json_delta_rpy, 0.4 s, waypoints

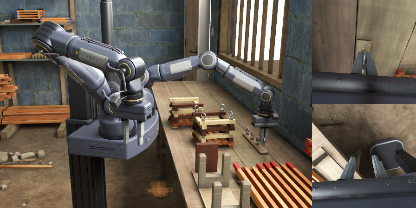R 241 -467 282, 0 0 -100, -99 16 0, 38. L 664 201 67, 0 0 -100, -93 -36 0, 6. Base. Camera 569 -1402 670, -25 93 -27, 97 26 -1

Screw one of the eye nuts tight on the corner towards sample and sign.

{"right": {"position": {"x": -0.2, "y": 0.2, "z": 0.1}}, "left": {"position": {"x": -86.3, "y": 77.6, "z": 109.2}, "rotation": {"roll": -0.3, "pitch": 0.0, "yaw": 19.9}, "grip": 0.00}, "base": {"forward": -0.1, "left": 0.1, "turn_left": 0.0}}
